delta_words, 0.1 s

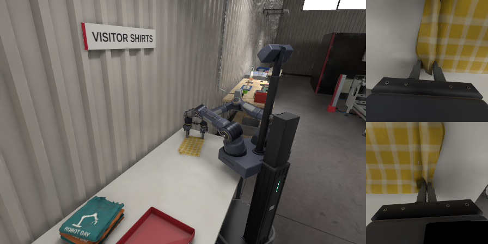R 223 870 1683, 0 100 -1, 18 1 98, 3. L 80 875 1728, 0 100 0, -30 -1 -96, 30. Base. Camera 889, 2 39 92, 100 -4 0

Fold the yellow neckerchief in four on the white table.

R right 0 open 2 L left 1 down 5 near 5 tipaway 0 close 4 B500500500
